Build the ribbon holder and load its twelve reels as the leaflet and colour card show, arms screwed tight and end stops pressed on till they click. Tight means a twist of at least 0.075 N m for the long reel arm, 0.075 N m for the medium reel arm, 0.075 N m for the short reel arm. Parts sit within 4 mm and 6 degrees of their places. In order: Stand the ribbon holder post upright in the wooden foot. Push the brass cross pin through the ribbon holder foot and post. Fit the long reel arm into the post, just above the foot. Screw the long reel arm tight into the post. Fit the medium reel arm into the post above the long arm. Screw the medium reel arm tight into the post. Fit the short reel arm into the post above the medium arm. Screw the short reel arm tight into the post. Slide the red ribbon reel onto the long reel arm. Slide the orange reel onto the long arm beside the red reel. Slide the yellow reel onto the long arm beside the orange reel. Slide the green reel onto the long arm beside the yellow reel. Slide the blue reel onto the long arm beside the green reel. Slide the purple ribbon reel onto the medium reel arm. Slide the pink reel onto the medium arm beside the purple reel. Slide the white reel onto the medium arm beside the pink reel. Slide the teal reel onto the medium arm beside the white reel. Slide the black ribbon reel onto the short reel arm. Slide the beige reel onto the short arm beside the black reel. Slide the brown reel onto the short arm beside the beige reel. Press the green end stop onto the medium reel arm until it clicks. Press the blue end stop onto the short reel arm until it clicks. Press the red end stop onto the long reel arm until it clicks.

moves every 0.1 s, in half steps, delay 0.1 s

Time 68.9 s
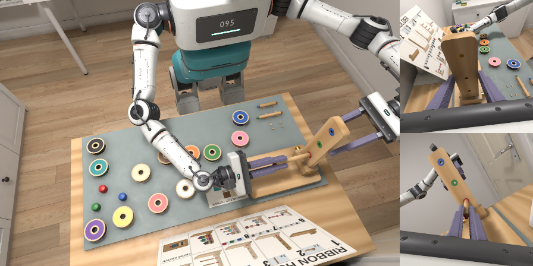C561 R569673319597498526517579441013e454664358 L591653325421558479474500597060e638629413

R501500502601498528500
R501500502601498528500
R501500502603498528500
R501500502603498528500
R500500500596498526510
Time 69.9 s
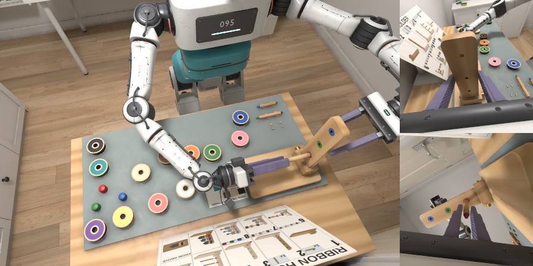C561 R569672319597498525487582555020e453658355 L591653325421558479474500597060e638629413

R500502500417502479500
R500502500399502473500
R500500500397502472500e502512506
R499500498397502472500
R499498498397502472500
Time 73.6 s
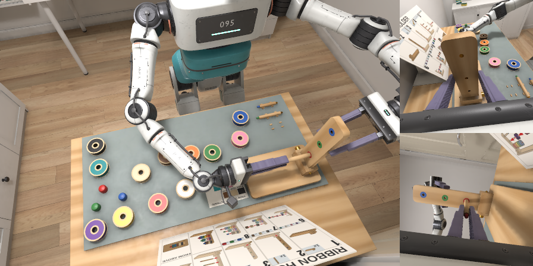C561 R569672320597498526497598519013e453660356 L591653325421558479474500597060e638629413

R501500497551500513500
R501502497539500509500
R500500500535500511500
R500500500535500511500
R500500500532500508500
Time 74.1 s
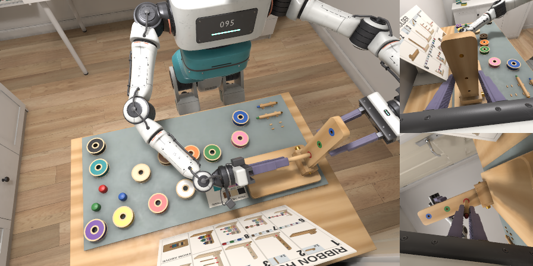C561 R569673319597498525487582556013e452658355 L591653325421558479474500597060e638629413

R500500500519498505500
hold
R500500500503500501500
hold
hold
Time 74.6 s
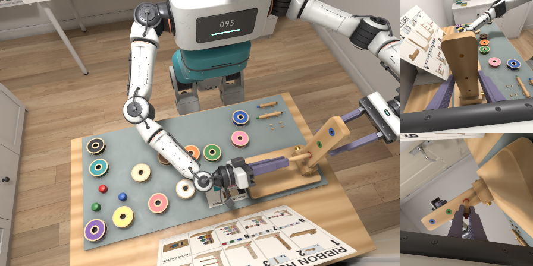C561 R569672319597498525485576563013e453657355 L591653325421558479474500597060e638629413

R500500500500500500510
R500500500500500500507
hold
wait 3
R500500500492500497500
R500500500453500487500
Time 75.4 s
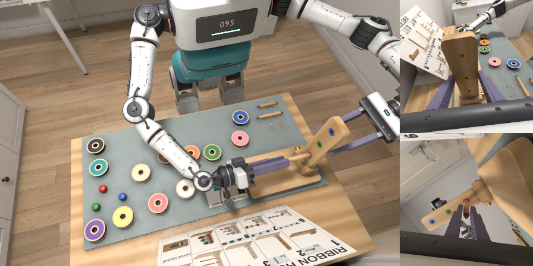C561 R569672319597498525486578561020e453658355 L591653325421558479474500597060e638629413

R500502500412502477500e502510506
R500500500392502470500
R500500500387502470500
R500502500387502470500
R498500501394502471480
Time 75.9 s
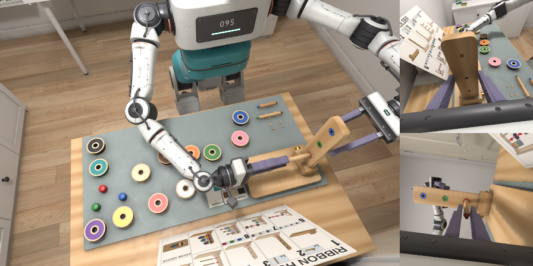C561 R569673319597499526507598480020e454662357 L591653325421558479474500597060e638629413

R500500500434502483500
R502498499477500492500
hold
hold
hold
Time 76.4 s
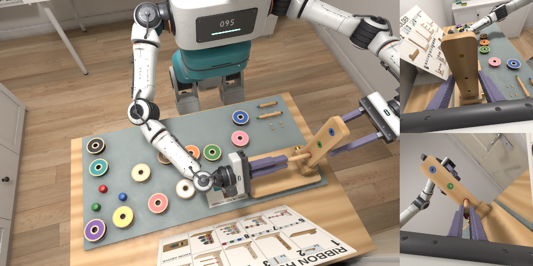C561 R569673319597498526517581444013e455663358 L591653325421558479474500597060e638629413

hold
R500500500537500510500
R500500500571500520500
R500500500584498523500
R500500500584498523500
R500500500586498524500
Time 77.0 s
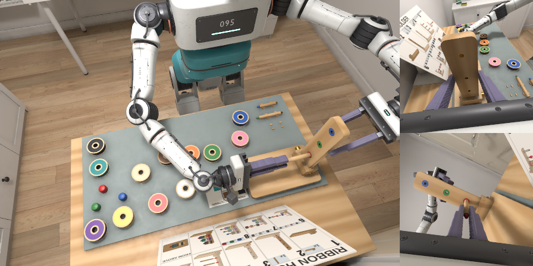C561 R569673319597498526503600498013e454661356 L591653325421558479474500597060e638629413

R500500500586498524500e492480492
R500500500584498523500
R500500500578500521500
R500500500549500514500
R500500500518500506500
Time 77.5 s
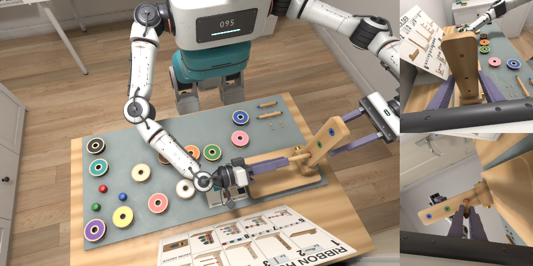C561 R569672319597498525486579560013e453657355 L591653325421558479474500597060e638629413

hold
hold
R500500500500500500510
R500500500500500500507
hold
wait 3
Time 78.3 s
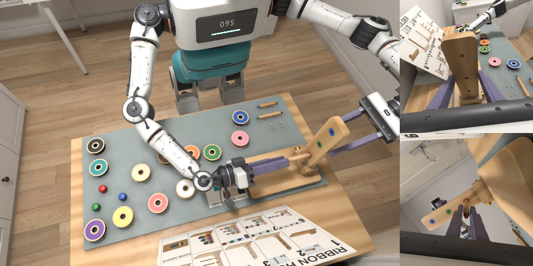C561 R569672319597498525485577563020e453657355 L591653325421558479474500597060e638629413

R500500500493500499500
R500500500453500487500
R500500500411500475500
R500502500392502470500
R500500500387504470500
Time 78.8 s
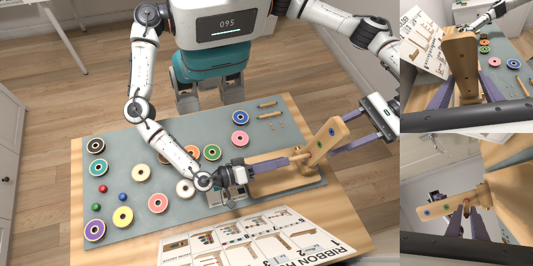C561 R569672319597498526499599512020e453660356 L591653325421558479474500597060e638629413

R500500500387502470500e503514507
R499500498394502471480
R500502500434502483500
hold
R500500500497500499500
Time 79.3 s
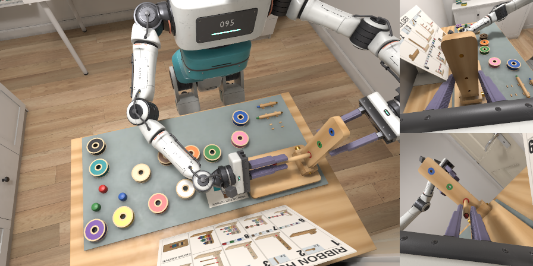C561 R569673319597498525516581444013e454663358 L591653325421558479474500597060e638629413

hold
hold
hold
hold
R500500500537500510500
R500500500571498520500
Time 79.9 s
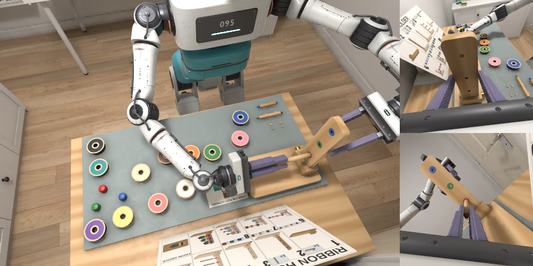C561 R569673319597498525514587453013e454663357 L591653325421558479474500597060e638629413

R500500500584498523500
R500500500475502493500 L500500500500500500500
hold
hold
hold
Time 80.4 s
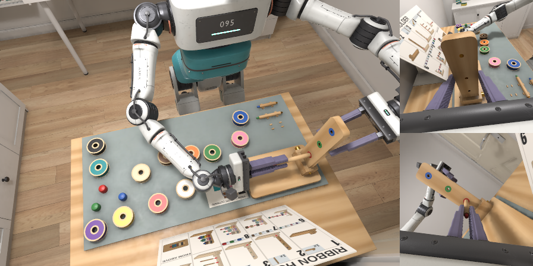C561 R569673319597498525513589457013e454663358 L591653325421558479474500597060e638629413

hold
R500500500537498510500
R500500500574498521500
R500500500588498523500
R500500500584498523500
R500500500552498515500
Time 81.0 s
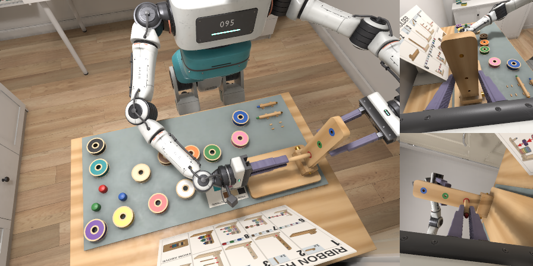C561 R569673319597498525501600507013e453661356 L591653325421558479474500597060e638629413

R500500500519500505500
hold
hold
R500502500500500500511
hold
hold
